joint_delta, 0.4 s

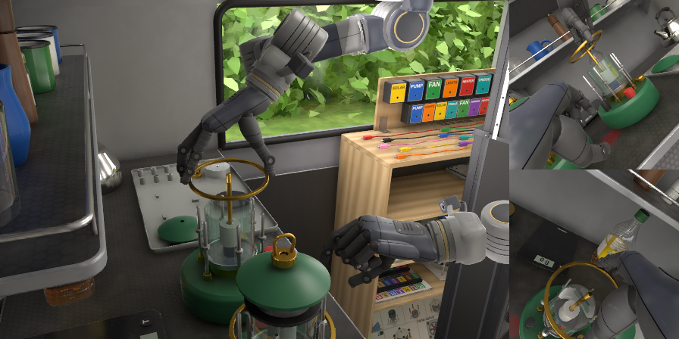R joints 21 78 -75 90 39 -90 81, 581 -50 218, 9 13 -99, 95 -30 5, 96, tips 14 -21 118, 21 112 122, 4 111 123, -12 112 119, -28 102 103. L joints 85 49 -127 111 -40 -10 80, 459 89 88, 52 -37 -77, -63 44 -64, 29, tips 15 -16 124, 15 -77 125, 6 -44 74, -10 -40 66, -21 -39 59. Torso joints 643. Base. Camera 858 524 503, -45 -80 -40, -87 50 0

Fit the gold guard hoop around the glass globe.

R508455459500455539524500t501504502i499492503m500498501l500500500 L502499500499499502500499t500500500i500500500m500500500r500500500l500500500 B500500500
